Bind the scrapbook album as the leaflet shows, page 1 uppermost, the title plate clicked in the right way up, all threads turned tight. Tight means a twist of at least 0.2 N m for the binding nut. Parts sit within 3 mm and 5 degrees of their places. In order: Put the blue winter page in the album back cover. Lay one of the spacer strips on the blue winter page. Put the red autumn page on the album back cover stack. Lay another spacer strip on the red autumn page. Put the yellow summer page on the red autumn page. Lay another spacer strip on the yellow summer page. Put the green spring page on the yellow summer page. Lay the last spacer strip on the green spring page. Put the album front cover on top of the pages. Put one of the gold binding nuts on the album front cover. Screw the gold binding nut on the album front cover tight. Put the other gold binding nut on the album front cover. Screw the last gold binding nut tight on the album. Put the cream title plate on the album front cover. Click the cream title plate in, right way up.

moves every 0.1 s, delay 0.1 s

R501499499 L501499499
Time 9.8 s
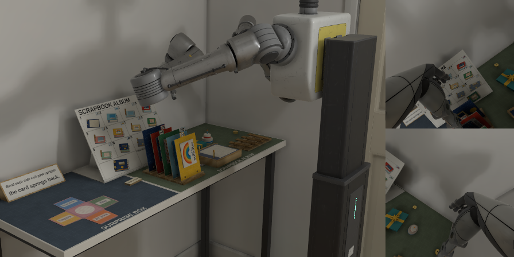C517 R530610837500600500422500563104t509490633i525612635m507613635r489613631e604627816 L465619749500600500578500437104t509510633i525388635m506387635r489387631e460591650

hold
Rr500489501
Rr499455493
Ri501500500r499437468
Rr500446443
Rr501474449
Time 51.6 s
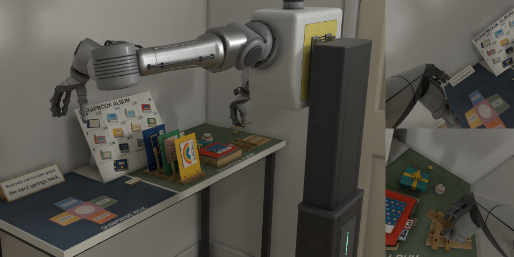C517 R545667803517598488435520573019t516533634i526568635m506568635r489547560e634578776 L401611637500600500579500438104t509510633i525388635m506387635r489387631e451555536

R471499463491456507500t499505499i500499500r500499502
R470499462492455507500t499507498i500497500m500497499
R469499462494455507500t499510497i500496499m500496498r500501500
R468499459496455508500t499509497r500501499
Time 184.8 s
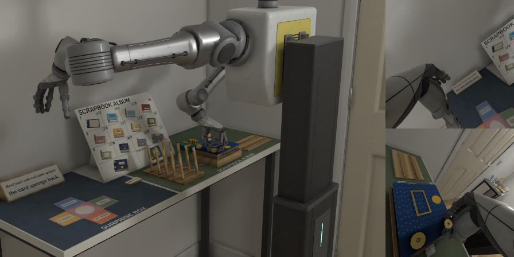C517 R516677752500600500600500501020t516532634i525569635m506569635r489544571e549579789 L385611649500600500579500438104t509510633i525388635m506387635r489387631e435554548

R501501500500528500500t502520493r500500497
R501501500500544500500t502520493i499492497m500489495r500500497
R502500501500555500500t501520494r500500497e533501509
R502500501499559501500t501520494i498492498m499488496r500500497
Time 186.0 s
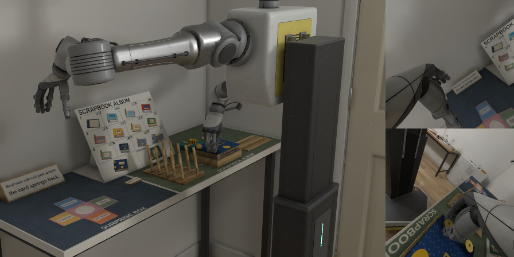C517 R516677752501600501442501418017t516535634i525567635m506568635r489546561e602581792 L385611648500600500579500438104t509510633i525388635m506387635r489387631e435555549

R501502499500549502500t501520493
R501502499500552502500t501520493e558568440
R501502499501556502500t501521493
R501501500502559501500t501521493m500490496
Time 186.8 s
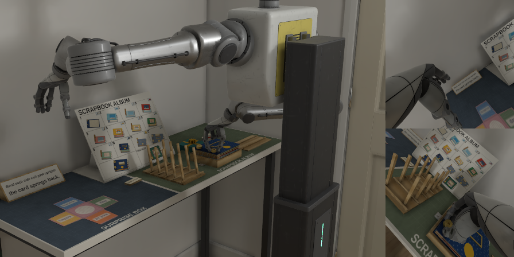C517 R516677752500600499414500552017t516534634i525567635m507568635r489547560e626630739 L385611648500600500579500438104t509510633i525388635m506387635r489387631e435555549

R501502501501560499500t501520493e443536424
R502502501501560499500t501521493e437524442
R502502501501560499500t500521493e433515454
R502501500501554499500t500511497i500496499m500495498
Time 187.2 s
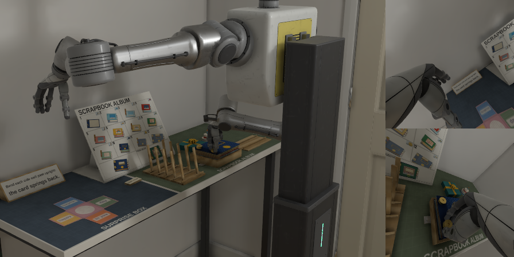C517 R516677752499600499484501599017t516534634i525566635m507568635r489547560e605645708 L385611648500600500579500438104t509510633i525388635m506387635r489387631e435555549

R502501500500542499500t500501500i500501500m500500501e448503475
R502501499500527499500t500499500m500501500e467501493
R502501499500513499500i500502500
Ri500501500m500501500
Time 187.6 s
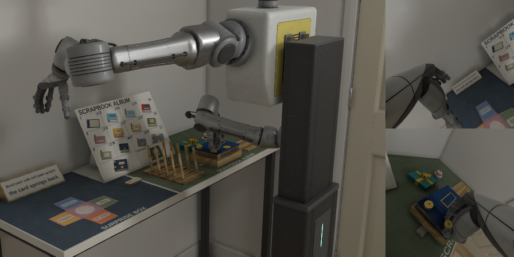C517 R516677752500600500546500589020t515532634i525567635m507569635r489547560e583647697 L385611649500600500579500438104t509510633i525388635m506387635r489387631e435555549

Rt500499499i500502500m500501500
Rt499496499i500506500m500505500
hold
Ri499506501m499505501
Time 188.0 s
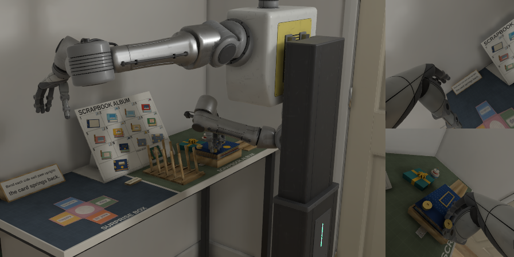C517 R516678752500600500547500588023t515531633i525569634m507570634r489547560e583647697 L385611649500600500579500438104t509510633i525388635m506387635r489387631e435555549

R501500501500494500500t500500501
R502498501500482500500
R502495501500467500500i500503501e538499523
R502493501500454501500i501500500m500499500e554494537
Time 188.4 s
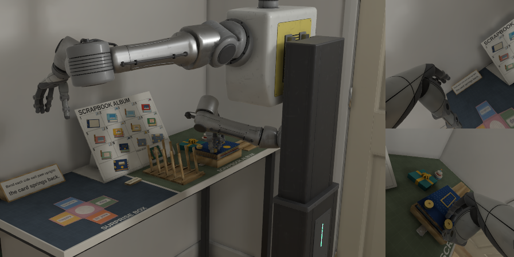C517 R516677752501600500531499595030t515528634i524574635m506575635r489547560e592647702 L385611649500600500579500438104t509510633i525388635m506387635r489387631e435555549

R502494501499446501500t500499500i501499500m501499500r500498505e563487548
R502497500499443501500e563478557
R502499500499442501500r500499506
R502499500499442501500r500499506e550458574
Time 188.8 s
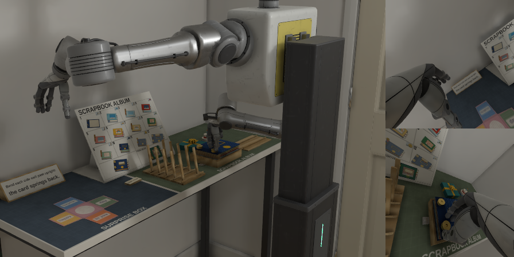C517 R516676752501600501454500589030t515528634i525574635m507574635r489545565e617639725 L385611649500600500579500438104t509510633i525388635m506387635r489387631e435555549

R501498500499442501500r500499505
R501498501499442501500r500499504
R501499501499442501500r500499502
R501499500498442501500
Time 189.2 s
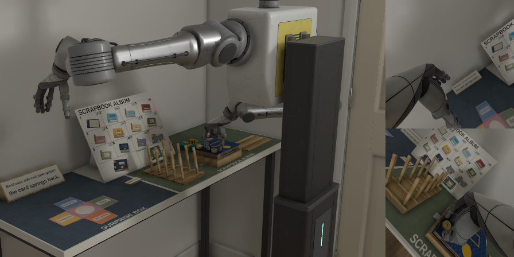C517 R516676752501600501403501523030t515528634i525574635m507574635r489544571e627615760 L385611649500600500579500438104t509510633i525388635m506387635r489387631e435555549

R501498501498444500500
R501497503498449500500
R501497504498452500500
R501498504499454500500
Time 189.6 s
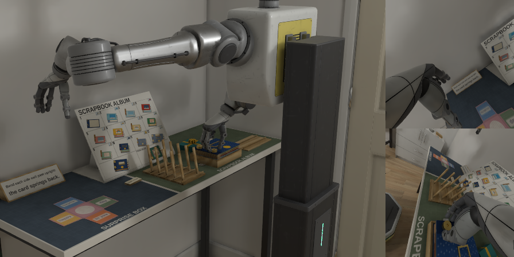C517 R516676752501600501412501453030t515528634i525574635m507574635r489543571e616592783 L385611649500600500579500438104t509510633i525388635m506387635r489387631e435555549

R500497503499454500500
R500497501499451499500e444482514
R499496499499446499500
R499497498499443499500
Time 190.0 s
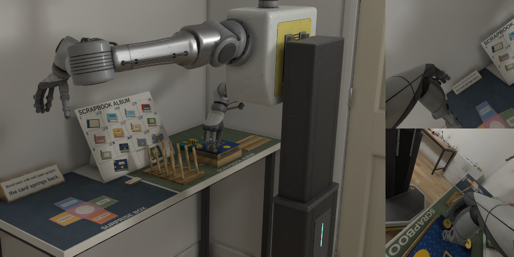C517 R517676753499600502462501408030t515528634i525574635m507574635r489543571e592574796 L385611649500600500579500438104t509510633i525388635m506387635r489387631e435555549

R499498499499442499500
R499500499500441498500t501503500i500497500m500496500e442507494
R498503499501442498500t501505500i500496500m500495500
R498505499501449499500i500495500m500495500
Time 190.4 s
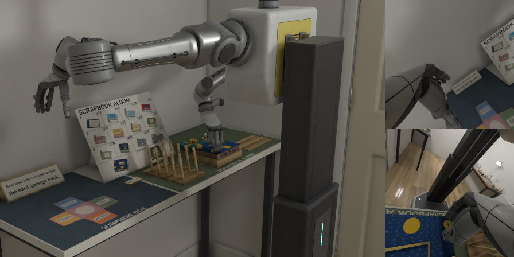C517 R517676753499600500553500415027t515529634i525572635m507572635r489543571e566578794 L385611649500600500579500438104t509510633i525388635m506387635r489387631e435555549

R499505499501460499500t501504500i500495500m500496500e463504490
R500503500501475499500t500501500i500499500m500499500
R501504501501491500500t501509497i499496498m499496498r500500498
R501504501500506500500t501518494i499493497m499493496r500500497
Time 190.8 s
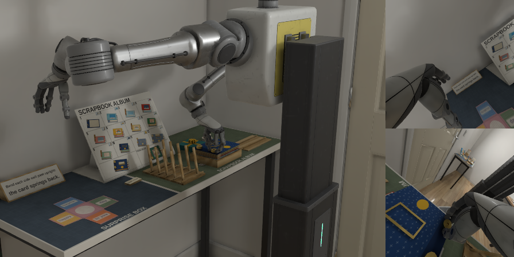C517 R516677752500600500587500451020t516532634i525569635m507569635r489543571e557578792 L385611648500600500579500438104t509510633i525388635m506387635r489387631e435554549

R501503501500518500500t502521493i499491497m499491496r500500497
R502503501500533500500t501520494i499491498r500500497
R502503501500547500500t501519494r500500497e535501507
R502503501500554500500t501518494i498491498r500500497
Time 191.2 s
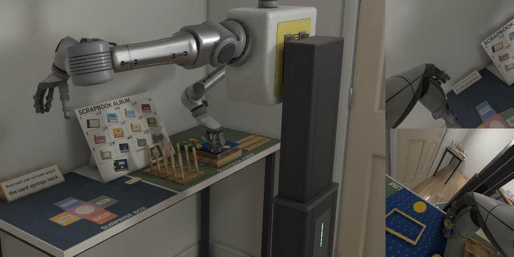C517 R516678752500600500571500430016t516535633i526568634m506566634r489543568e562579793 L385611649500600500579500438104t509510633i525388635m506387635r489387631e435555549

R503503501500557501500t501519494r500500497
R503503501500557501500t501519494r500501497e550497503
R502503501500557501500t501519494r500501497
R502504501500555501500t501519493r500501497
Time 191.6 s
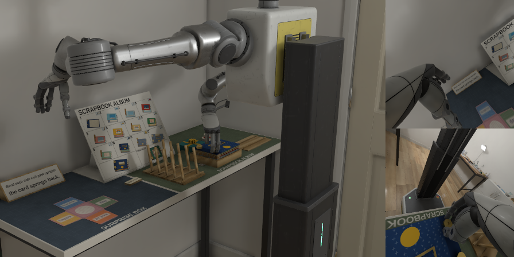C517 R516678753501600501488501401016t516535633i526567635m506567634r489544564e587576796 L385611649500600500579500438104t509510633i525388635m506387635r489387631e435554548

R502504500500551502500t501519493r500501498e552513490
R502504500500549502500t501519494e560531479
R502503499500549502500t501519494m500492497r499502499e564549465
R501503498500550502500t501519494
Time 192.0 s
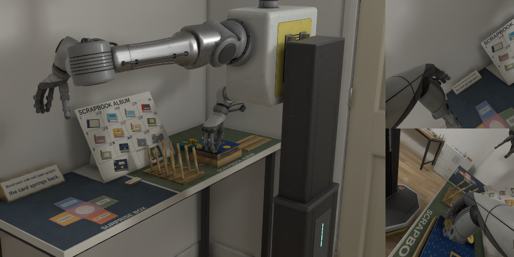C517 R516678752502600500424502435016t516535633i526568635m506567634r489545561e610586788 L385611649500600500579500438104t509510633i525388635m506387635r489387631e435555549

R501503498500553502500t501519493
R501503498501555502500t501516495i498493498m500494498
R502503498502549502500t500506498i499497499m500498499
R502503499502539501500t500501500i499499499m500501500
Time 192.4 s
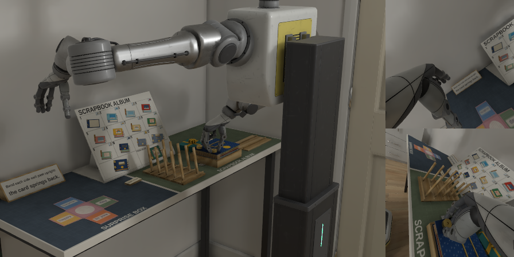C517 R516677752501600499400501495018t516534634i527569636m506566634r489547560e625608768 L385611649500600500579500438104t509510633i525388635m506387635r489387631e435555549

R501503501501523501500t500499500
R501503502501509500500i499499499m500499499
R502503503501503500500t500499500i499500500
Rt500497500i500503500m500501499
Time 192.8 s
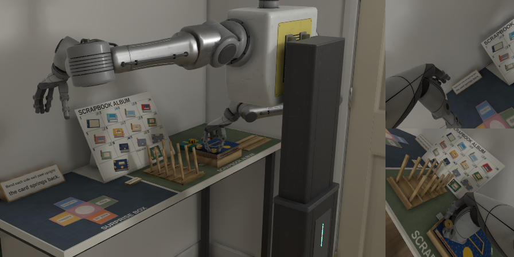C517 R516677752500600500405500531020t516533633i526569635m506570634r488547560e628621751 L385611648500600500579500438104t509510633i525388635m506387635r489387631e435555549

Rt499495500i500504500m500503500
Ri500505500
Rt499494501
R501502501500499500500t499494501i500504501m500499500
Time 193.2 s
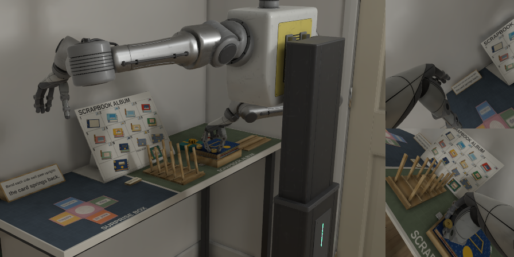C517 R517678752500600500405500532023t516533633i526571634m506572634r488547560e628622751 L385611649500600500579500438104t509510633i525388635m506387635r489387631e435555549

R501499501500489500500t499493501m500499500
R501497501500477500500i501503501
R501495501500464500500t499497501r500499501
R500493500500454500500t500501500i500499500m500501500r501498504
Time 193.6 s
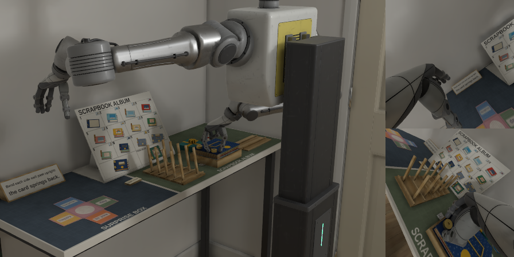C517 R517677752500600500401500515030t515526633i526575635m506571634r488547560e628616758 L385611649500600500579500438104t509510633i525388635m506387635r489387631e435555549

R500494501499451500500t500502500m501502501r501497507
R501496502499451500500t500501500i499499500m501501501r501498510
R501499503499453500500t501503500i499497500m501497501r500499507e440437549
R501502504499455500500t501504500i500496500
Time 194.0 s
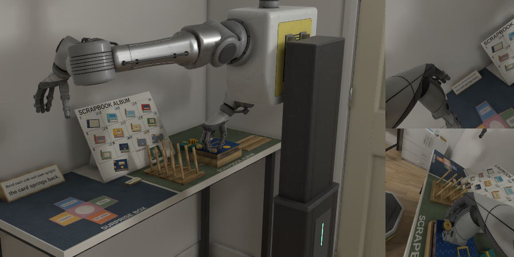C517 R517676752500600501415501448030t515527634i526574635m506573635r490543567e614589786 L385611649500600500579500438104t509510633i525388635m506387635r489387631e435555549

R500503502499459499500i500496500m500495500
R499503500499464499500t500503501i500496500m500499500
R500503499499476499500t500503501i499500500
R501503500499491499500m500502500
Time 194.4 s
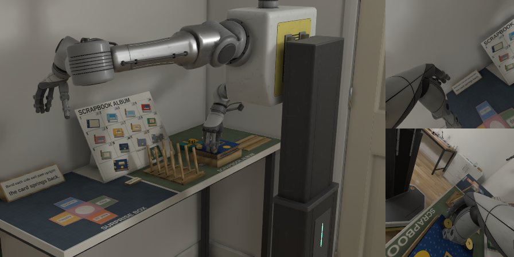C517 R516677753499600501463500407023t515532634i526572636m507569635r489543571e591575796 L385611649500600500579500438104t509510633i525388635m506387635r489387631e435555549

R502503500499506499500t500503499i500495499m500497499
R502504501500518500500t500507497i500493498m500494498r500500498
R502504500500530500500t500505498i500494499m500495499r500500497e532515491
R503503499499540500500t500505499i499494499m500496499e549530481
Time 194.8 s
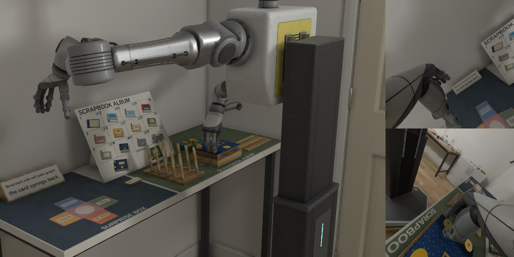C517 R516678753500600501450501413019t516534633i526571635m507567635r489543570e597577794 L385611649500600500579500438104t509510633i525388635m506387635r489387631e435555549

R503503498499545501500t500506499r500501497
R503503497500548501500t500508498i499496499m500496499
R503503496500550501500t501510498i499494499m500496499r500501498e556570439
R501503498501554502500t501511497i499494498m500495498r500500498
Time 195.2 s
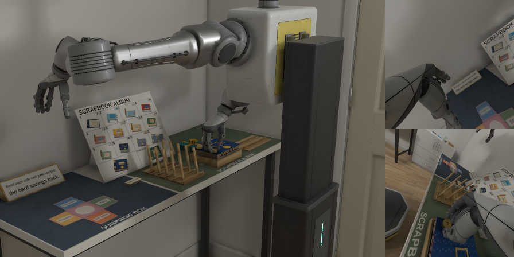C517 R516677752502600500411501454018t516533634i526569635m507566635r489544567e615591784 L385611649500600500579500438104t509510633i525388635m506387635r489387631e435554548

R501503499501557502500t501510497i499496498r500500498
R502503500501551501500t500504499i500498499m500498499r500500499
R502503501501540500500t500501500i500501500m500499500r500500501
R502503501501524500500t500499500m500499500r500500502
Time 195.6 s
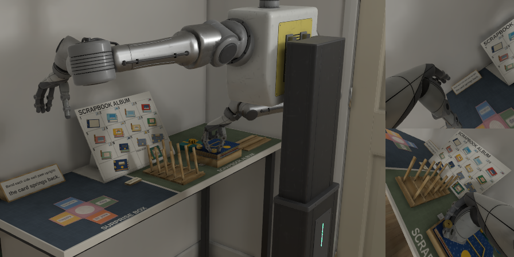C517 R516677752500600499406500534019t516533634i526567635m507569635r489545565e628625746 L385611648500600500579500438104t509510633i525388635m506387635r489387631e435555549

R502503501501510500500t500499500i500502501m499500500
Rt500499500i500502501
Rt500497500i499504500m500502500
Rt499496500i499505500m500504500
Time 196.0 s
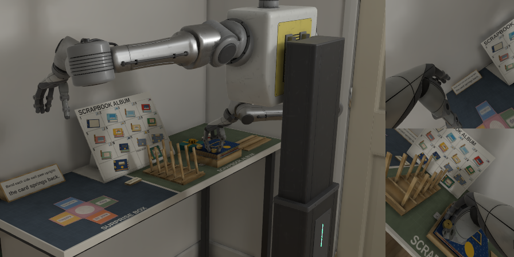C517 R516677752500600500412500547021t516532634i526569635m507569635r489544567e627628742 L385611649500600500579500438104t509510633i525388635m506387635r489387631e435555549

Rt499495500i499506500
Rt499494501
Ri500505501m500503500
Rt499494501
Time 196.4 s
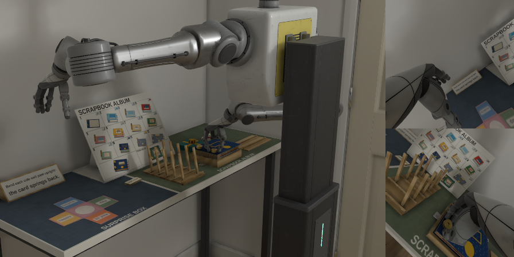C517 R516678752500600500412500547025t515530633i525572635m507571634r489545567e627628742 L385611649500600500579500438104t509510633i525388635m506387635r489387631e435555549

R502502501500497500500i501504501
R502499501500486500500t499494501m500499500
R501497501500472500500t500499501i501501501m500499501r500499505
R500498500500457500500t501504501i501496500m500497501
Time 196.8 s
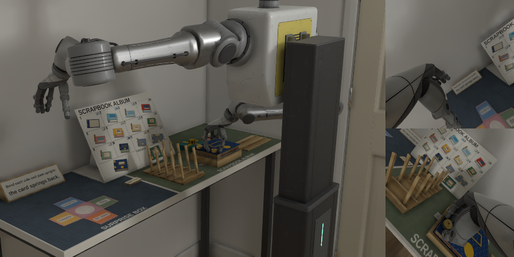C517 R517677752500600500408500539032t515526634i525575635m507574635r489545567e628625746 L385611648500600500579500438104t509510633i525388635m506387635r489387631e435555549

R500499501500450500500i500494500m500496501
R501502503499457500500t501506500i500494500m500495500
R502503503499470500500t500503499i500499499m500499499
R502503503499486501500t501511497i499495498m500495498r500500498
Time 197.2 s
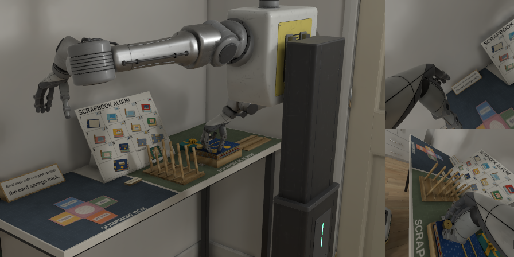C517 R516677752500600501403501477024t515530635i526570636m507569636r489544572e623603773 L385611649500600500579500438104t509510633i525388635m506387635r489387631e435555549

R501503502499500501500t502518494i499491497m500492496r500500497
R501503500499514500500t502522493i498489497m499489496r500500497
R501503499499526500500t502520493r500500497
R500503499500538501500t501519494r500500497
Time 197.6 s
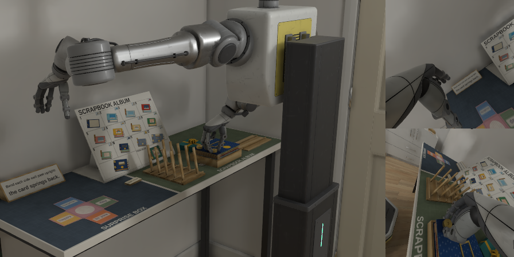C517 R517678752501600500402501478017t516535633i526568635m506567634r489544569e625605771 L385611649500600500579500438104t509510633i525388635m506387635r489387631e435555549

R501503499501547501500t501519494i498489497m500492497r500500497e515562428
R501503499501551501500t502520494i498489497r500500497
R500503501501553500500t502520493m500490496r500501497
R501503503501553500500t502520493m500487495r500501497
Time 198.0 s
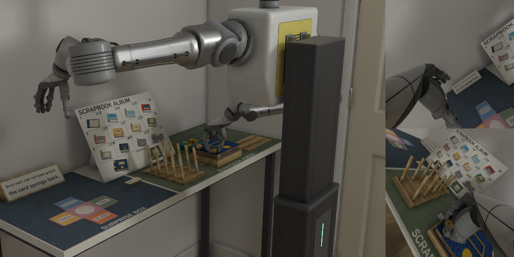C517 R516677751500600499410500543016t516535633i526565634m507569635r489544565e626629740 L385611648500600500579500438104t509510633i525388635m506387635r489387631e435555549

R502503502501550500500t501514496i499497499m500491497r500500499e465541426
R502503502501543499500t500504499i500499500m500499500r500499501
R502503501501532499500t500501500i499500500m500502500r500499502
R502503501501518499500t500500499i499500500
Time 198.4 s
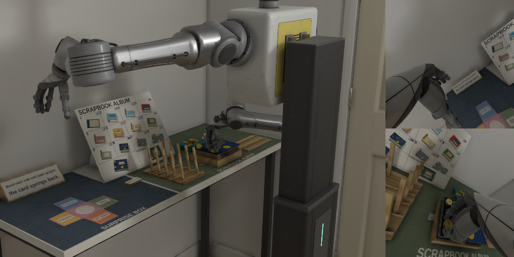C517 R516677752499600499449500586017t516534634i527566635m507568635r489544563e616641719 L385611648500600500579500438104t509510633i525388635m506387635r489387631e435555549

Rt500501499i499500499m500502500
Rt500500499i500500499m500502500
Rt500498500i500504500m500505500
Rt500497500m500505501
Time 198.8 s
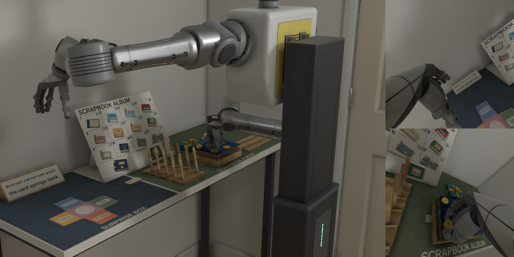C517 R516678752500600500463500593021t516532633i527567634m507570634r489543565e612643713 L385611649500600500579500438104t509510633i525388635m506387635r489387631e435555549

Ri500504500m500505501
Rm500504501
Rt499497501
R502499501500495500500i500502501m499504501
R502496501500487500500m499504502
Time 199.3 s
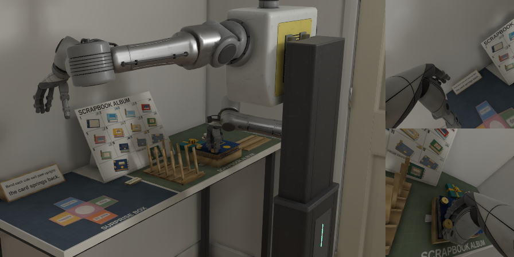C517 R516678752500600500462500593025t515531633i527571634m507574634r489543565e612643714 L385611649500600500579500438104t509510633i525388635m506387635r489387631e435555549

R499489500500476500500i500499500e519487533
R496481497500467500500i499500500m501498500r500500503e521481548
R488475492500468501500t500499500i499501500r500500504e508483547
R477473486499476501500r500500505e486493535
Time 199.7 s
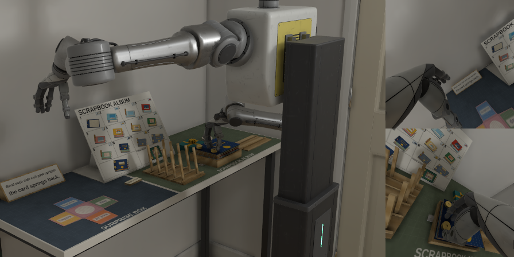C517 R515672751501600501431500572029t515528634i526572635m506576636r489543566e619637730 L385611649500600500579500438104t509510633i525388635m506387635r489387631e435555549

R472475484499486500500i500502501e473501522
R476480485499493500500r500500502
R485487490r500500501
Rr500500501
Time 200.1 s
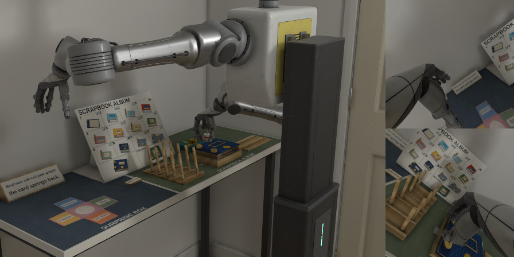C517 R504663745500600500418500558031t515528634i526574636m507575635r489543570e609638736 L385611649500600500579500438104t509510633i525388635m506387635r489387631e435555549

hold
R502500500
hold
Rt499498501i499503501m500498499
